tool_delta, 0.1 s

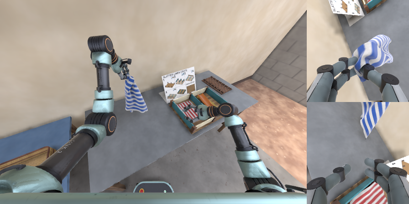R 216 555 393, -62 68 39, 1 -49 87, 26, tips 0 -22 146, 12 21 147, -12 21 147. L -170 360 548, 17 88 45, 0 46 -89, 0, tips 0 7 145, 12 -8 146, -12 -5 147. Base. Head 0 48. Camera 852, 0 74 67, 100 0 0

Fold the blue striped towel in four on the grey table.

R494497521503512502500t500500500i500500500m500500500 L542465488495499500500t500471481i500522488m500524487 B500500500
